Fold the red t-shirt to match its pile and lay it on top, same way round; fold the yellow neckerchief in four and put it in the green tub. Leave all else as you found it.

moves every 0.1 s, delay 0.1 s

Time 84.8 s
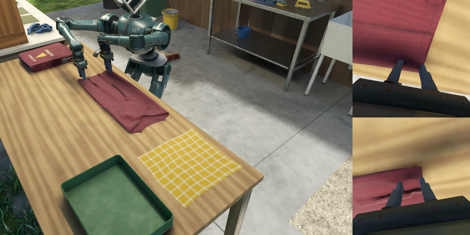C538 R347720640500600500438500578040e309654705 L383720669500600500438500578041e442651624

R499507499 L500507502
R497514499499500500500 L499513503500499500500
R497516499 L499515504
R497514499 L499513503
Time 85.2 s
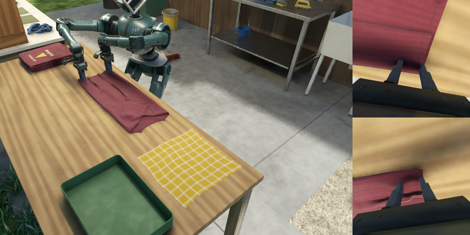C538 R346725640500600499438501578040e309656705 L383724670500600500437500578041e441653625

R499510499 L499510502
R499507500 L500506501
R500505500 L500502500
hold
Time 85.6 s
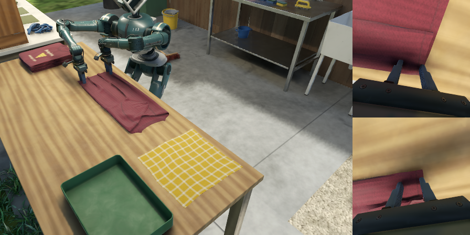C538 R346727640500600499438501578040e309657704 L382726670500600500437500578041e440654625

R500504500
hold
R500503500 L500503500
hold
L500502500
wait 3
R500503500500500500493 L500502500500500500493
hold
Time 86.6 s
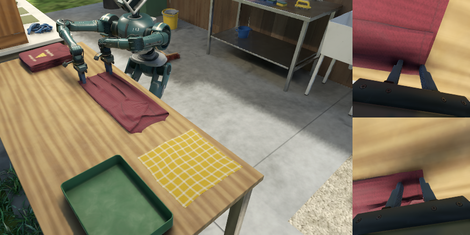C538 R346727640500600499438500578039e309657704 L382726670500600500437500578040e440654625

hold
L500503499
R500504501500500500491 L500503499500500500490
L500503499500500500490
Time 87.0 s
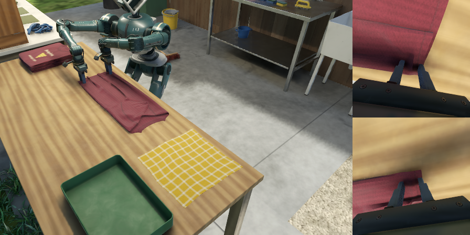C538 R346727640500600499438500578029e309657704 L382726671499600500437499578030e440654624

R500503500501500499492 L501503500500500499492
hold
R500504500
L501502499500501500504
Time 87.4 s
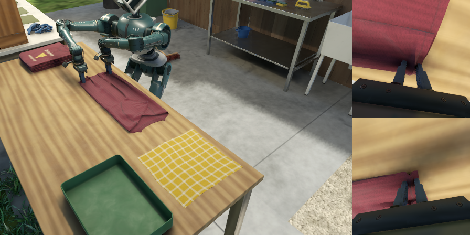C538 R346727640500600500438500578017e309657704 L382726671500600500437500578024e440654625

hold
R500503500500500500500
R500503500500500500493 L500503500500500499490
L500503500500500499491
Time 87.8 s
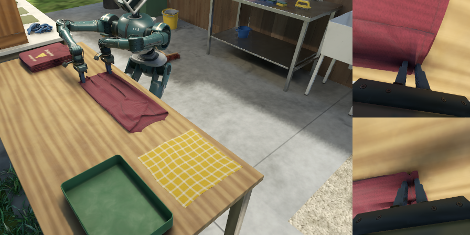C538 R346727640500600500438500578017e309657704 L382726670499600500438499578019e440654624

hold
R500504501
hold
hold
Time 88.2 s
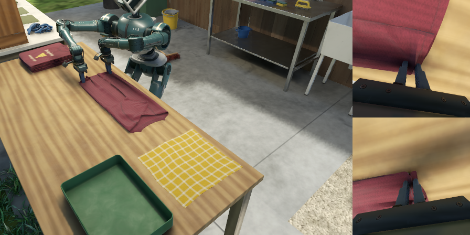C538 R346727640500600499438500578011e309657704 L382726671500600500438500578012e440654625

R500504500500500500495 L500503499500500500495
R500504501500500500495 L500502499500500500495
L501502499500500500495
L501503500
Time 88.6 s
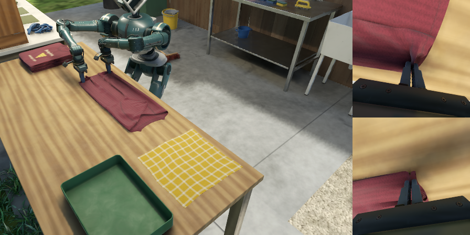C538 R346727640499600499438501578005e309657704 L382726670500600500438499578004e441654624

R500503501
hold
R500504500 L500503500500500499490
hold
hold
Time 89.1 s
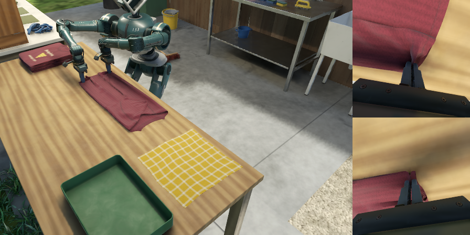C538 R346727639499600499438501578005e309657704 L382726671500600500437499578004e440654625

L501502499
hold
L500503500
R500503501
hold
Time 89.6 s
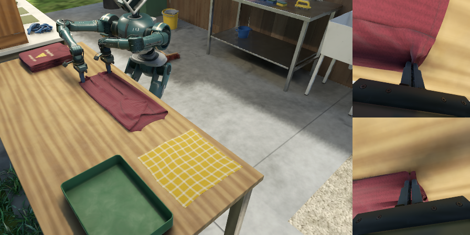C538 R346727640499600499438500578005e309657704 L382726670500600500437500578004e440654624

hold
R500504500
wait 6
R500503501
hold
hold
R500504500
L500502500
hold
hold
L500503500
hold
hold
hold
hold
hold
R500503501
hold
R500504501
L501502500
hold
hold
L500503500
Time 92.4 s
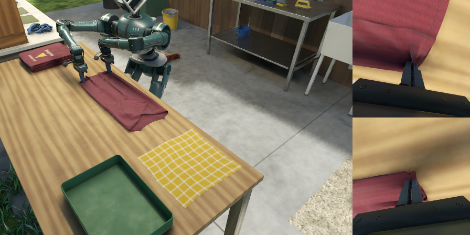C538 R346727640499600499438501578005e309657704 L382726670500600500437500578004e440654624

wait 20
R500503500 L500502499
R501499500 L501498499500500500500
R501495500501500500500 L502493498
R503488499502500500500 L503487497
R504480497 L504481496501500501500
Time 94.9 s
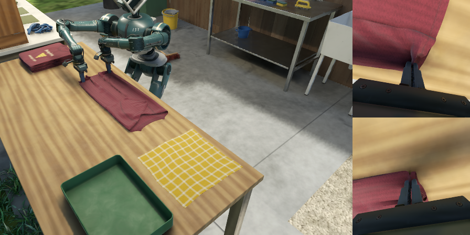C538 R346725639500600501438499578005e309656704 L383723670500600500437499578004e442653624

R505475495501500501500 L505476495
R506474494502500501500 L506474494501501501500
R507473494502500501500 L507473492
R506473493502500501500 L507474492502500501500
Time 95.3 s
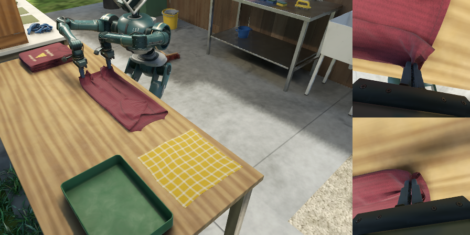C538 R348714637498600503438497578005e312651701 L385713667498600502438497578004e448649622

R507474492502500501500 L507474492
R508474490502500501500 L508475491502500501500e518489497
R508475490502500502500 L509475490502500501500
R509475489502500502500 L509475489502500502500
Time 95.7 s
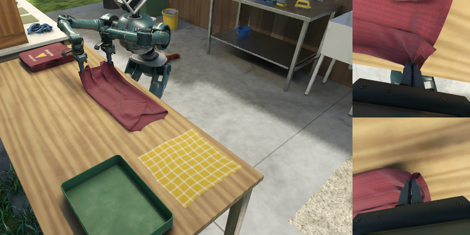C538 R351703633497600506438493578005e317646696 L388701663496600505438494578004e455645621

R510475488502500502500e518485487 L509475488502500502500
R510476488502500502500 L510476488502500501500
R510476488502500502500 L511476488502500501500
R510477487502500501500 L510477488502500501500
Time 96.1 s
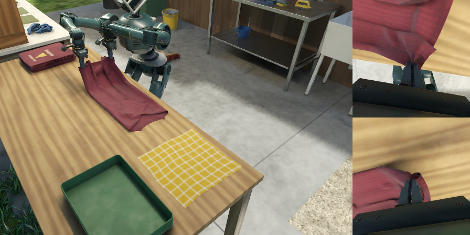C538 R356692628494599509438489578005e325641690 L393691658494599508438490578004e463642619

R511478486502500501500 L510478487502500502500
R511479486502500502500 L511479487
R512479485 L512479486502500502500
R512479485501500502500 L513480486502500501500
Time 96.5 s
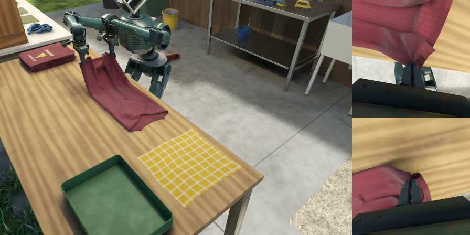C538 R360683622492599512438486577005e335638684 L397682652491599511438486578004e471641619

R511482486502500502500 L512482486502500501500
R511485488e527492489 L510484487502500501500
R508489491501500501500e523491493 L508488490
R506491494e517492496 L506492493
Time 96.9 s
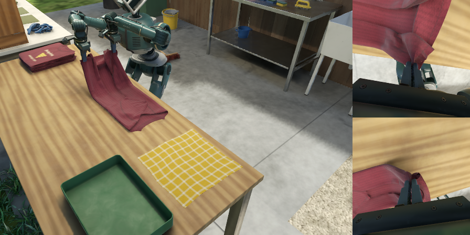C538 R364676617490599514438483577005e345635679 L401675647490599513439483577004e477641618

R503496497
hold
L500500500
hold
L500500500501500501500
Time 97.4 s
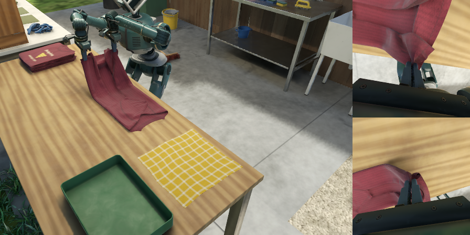C538 R365675616490599514438483577005e347634679 L402674646490599513439484577004e478641618

hold
hold
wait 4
B501502500
B503506500
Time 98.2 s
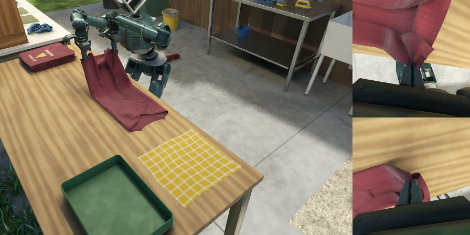C538 R365675616490599514438483577005e348634679 L402674646489598514439482577004e478641618

R500500499 B505511500
L501500500500500500500 B507516500
B510521500
B512525500
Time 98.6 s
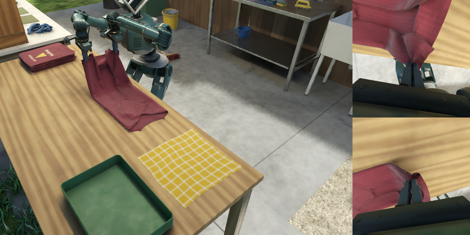C538 R369675611490599514438483577005e352634673 L406674642489599513439483577004e482641613

L500500499 B514528500
B515531500
B516534500
B517537501
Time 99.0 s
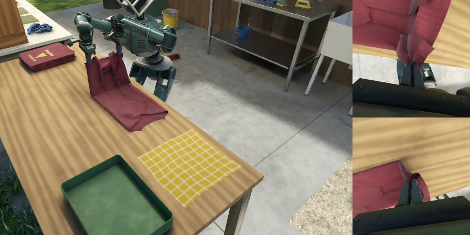C538 R377675601490599514438483577005e361634662 L414674631489598514439483577004e491641602

B518538501
B518538500
B518538500
L500500500 B518538500
